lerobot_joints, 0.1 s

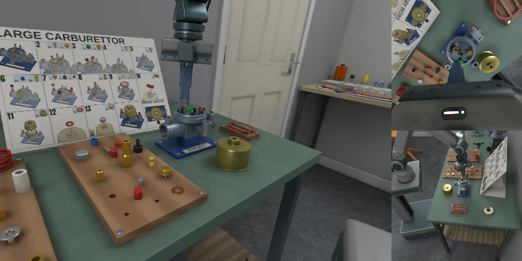R joints 11 27 -18 96 10 59 30, 532 -217 127, 0 0 -100, -89 -46 0, 0. Torso joints 483. Camera 236 237 243, 46 -81 -36, -85 -52 7
{"j1.pos": 11.4, "j2.pos": 27.0, "j3.pos": -17.8, "j4.pos": 95.6, "j5.pos": 9.5, "j6.pos": 58.7, "j7.pos": 30.0, "grip.pos": 0, "t1.pos": 483.4}

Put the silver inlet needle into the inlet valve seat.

{"j1.pos": 6.2, "j2.pos": 22.9, "j3.pos": -17.3, "j4.pos": 102.6, "j5.pos": 8.2, "j6.pos": 55.5, "j7.pos": 34.6, "grip.pos": 16, "t1.pos": 483.4}
